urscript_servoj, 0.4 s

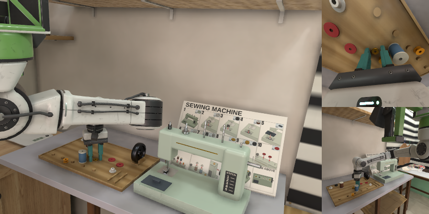R joints 20 82 -105 113 76 -79 34, 761 235 22, 0 0 -100, -87 49 0, 30. Torso joints 419. Base. Camera 126 -556 540, 78 57 -27, 60 -79 6
servoj([0.3572, 1.4230, -1.8357, 1.9644, 1.3269, -1.3864, 0.5956])
rq_move(174)
set_torso([0.419])
set_base([0.000, 0.000, 0.0000])

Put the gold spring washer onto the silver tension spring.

rq_move(229)
